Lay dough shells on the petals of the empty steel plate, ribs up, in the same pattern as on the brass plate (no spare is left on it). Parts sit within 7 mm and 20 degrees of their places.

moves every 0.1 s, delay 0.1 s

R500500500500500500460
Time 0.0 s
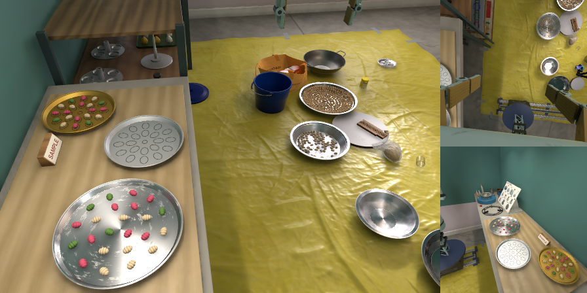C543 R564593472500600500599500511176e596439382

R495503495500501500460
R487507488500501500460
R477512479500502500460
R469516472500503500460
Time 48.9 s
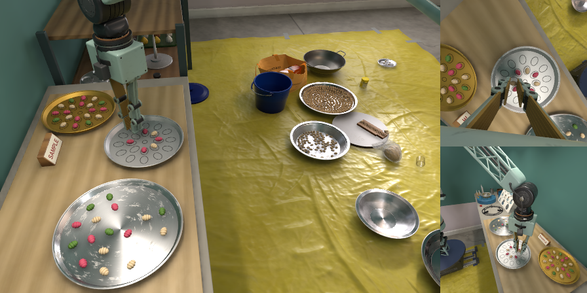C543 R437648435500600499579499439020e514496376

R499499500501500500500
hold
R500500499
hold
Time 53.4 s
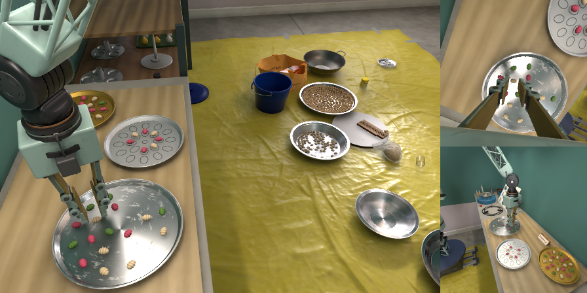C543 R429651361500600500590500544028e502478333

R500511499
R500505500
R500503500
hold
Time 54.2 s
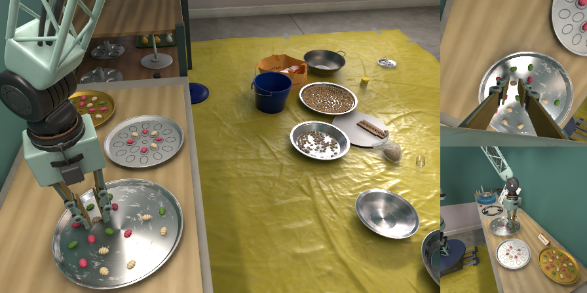C543 R429654361500600500590500544022e501480334

R500499500
R500491500
R500483502
R502479510500498500500
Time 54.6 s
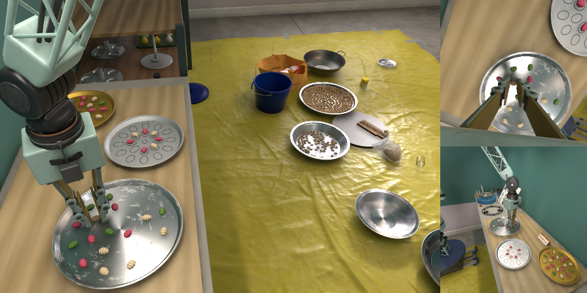C543 R429650361500600500590500544020e503477333

R504482521500495500500
R505486534499492500500
R506490543499491499500
R508495549500490499500
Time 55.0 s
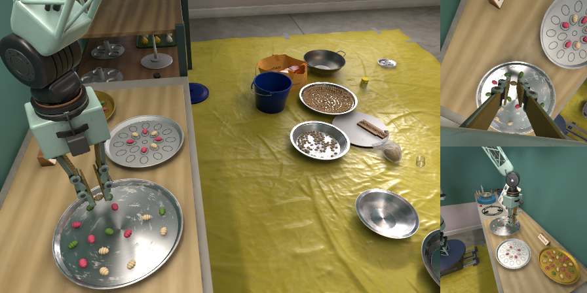C543 R431644372500600500586500552020e506475338

R509498550500489500500
R508499550501489500500
R508501550501489500500
R508501550501489500500
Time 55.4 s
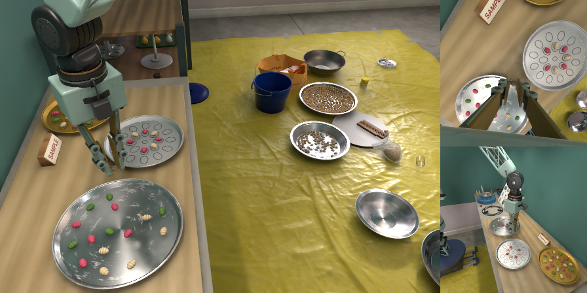C543 R434643393500600499576500565020e510478351

R509502551501489500500
R507505546501490501500
R506509540502491501500
R505509529502494500500
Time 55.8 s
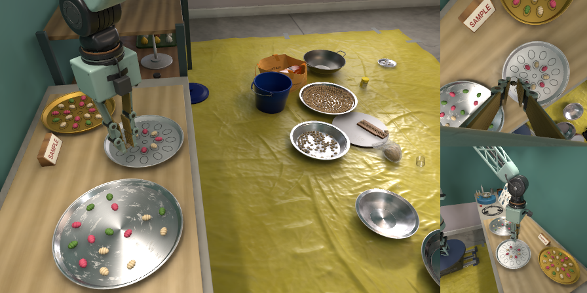C543 R438645416500600499563501577020e514486366

R503508518502496500500
R501506508
R500501502
hold
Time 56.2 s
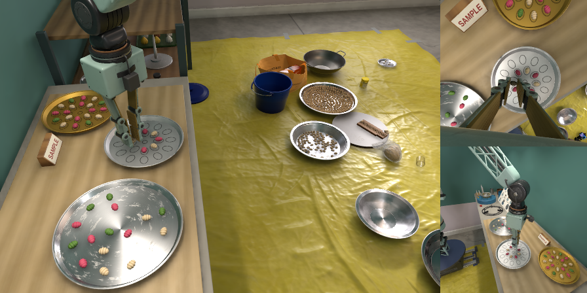C543 R439648421500600499560500580020e514489369

hold
R500508499
R500516499
R500517499
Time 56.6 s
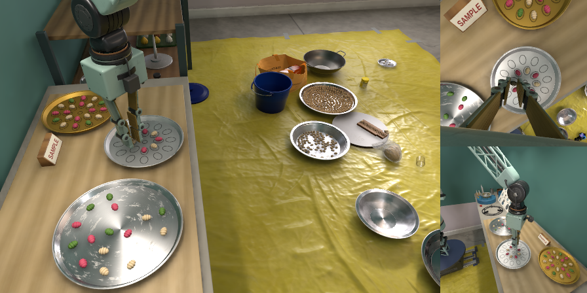C543 R439651421500600500561500580020e513490369

R500511500
R500505500
R500503500500500500507
hold
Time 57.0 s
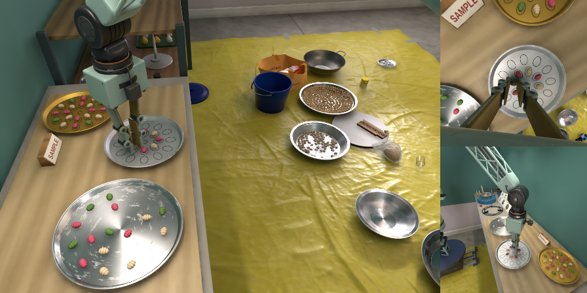C543 R439654421500600500561500580020e512492369

hold
hold
R500498500
R500491500
